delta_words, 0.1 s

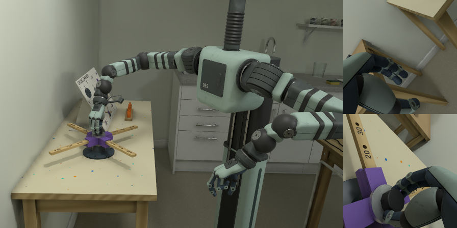R -286 515 1262, 0 100 0, -16 0 -99, 26, tips 10 21 104, 20 60 105, 5 58 104, -9 34 54. L 190 503 811, 1 100 0, 100 -1 4, 34, tips 12 -16 104, 20 -63 106, 5 -63 105, -8 -34 56. Base. Camera 620, 2 31 95, 100 -7 0

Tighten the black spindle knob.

R up 1 near 2 tipnear 1 cw 25 close 16t505522493i498486497m500490497r500500498 L near 1 tipaway 0 open 1t500500500r500500499 B500500500
